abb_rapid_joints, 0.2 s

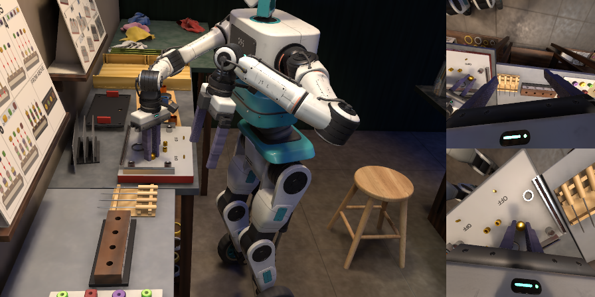R joints 68 -7 -69 67 60 -101 126, 472 80 49, 0 1 -100, 86 51 1, 24. L joints 71 77 -49 123 90 -102 44, 396 351 212, 21 0 -98, 0 100 0, 128. Torso joints 395. Base. Camera 746 1279 806, -35 -79 -51, -93 37 7
T_ROB_R: MoveAbsJ [67.7,-6.7,-69.1,66.6,59.8,-100.6,125.7], vmax, fine, tool0;
T_ROB_R: g_MoveTo 24.5;
T_ROB_L: MoveAbsJ [71.2,76.9,-49.2,123.2,89.9,-102.3,43.8], vmax, fine, tool0;
T_ROB_L: g_MoveTo 128.0;
Set_torso [394.9];
Set_base [0.0,0.0,0.0];

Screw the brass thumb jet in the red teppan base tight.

T_ROB_R: MoveAbsJ [65.9,-7.2,-66.5,66.8,56.8,-102.1,150.9], vmax, fine, tool0;
T_ROB_R: g_MoveTo 0.0;
T_ROB_L: MoveAbsJ [71.2,76.8,-49.2,123.1,89.9,-102.4,43.8], vmax, fine, tool0;
